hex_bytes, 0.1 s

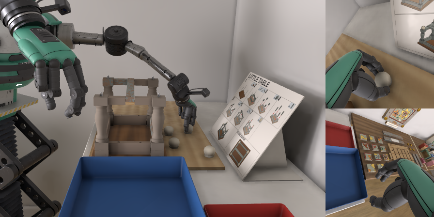R -171 153 531, 1 100 1, 83 -1 -56, 42, tips 16 19 124, 24 75 126, 7 75 126, -10 40 66, -21 39 60. L 123 419 1221, 0 100 0, -41 0 -91, 32, tips 16 -21 125, 21 -69 126, 4 -68 126, -10 -40 66, -22 -39 60. Base. Camera 459, 1 27 96, 100 -4 0

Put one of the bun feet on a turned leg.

8008008008008008008F88008008008008008008008008008008008008008008007FB80B7AF800800800D08800800800800800800800800800800800800800800800800800800
